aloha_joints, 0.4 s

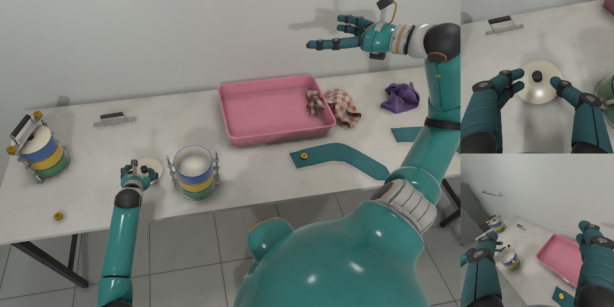R joints 26 83 49 125 -93 84 -57, 386 -375 573, 93 22 -29, 20 -98 -9, 126, tips 0 -75 146, 12 74 147, -12 74 147. L joints 49 32 -36 79 39 -42 91, 669 98 85, 71 -41 -57, -58 -80 -15, 41, tips 0 30 146, 12 -29 147, -12 -29 147. Torso joints 481. Base. Camera 16 219 987, 46 -37 -81, -62 -78 0
[0.862, 0.557, -0.629, 1.387, 0.681, -0.727, 1.585, 0.33, 0.000, 0.030, 0.146, 0.012, -0.029, 0.147, -0.012, -0.029, 0.147, 0.455, 1.440, 0.862, 2.177, -1.622, 1.462, -0.992, 1.00, 0.000, -0.075, 0.146, 0.012, 0.074, 0.147, -0.012, 0.074, 0.147, 0.481, 0.000, 0.000, 0.000]

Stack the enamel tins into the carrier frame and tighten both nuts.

[0.887, 0.511, -0.647, 1.270, 0.699, -0.662, 1.536, 0.32, 0.000, 0.028, 0.146, 0.012, -0.027, 0.147, -0.012, -0.028, 0.147, 0.455, 1.440, 0.862, 2.177, -1.622, 1.462, -0.993, 1.00, 0.000, -0.075, 0.146, 0.012, 0.074, 0.147, -0.012, 0.074, 0.147, 0.481, 0.000, 0.000, 0.000]
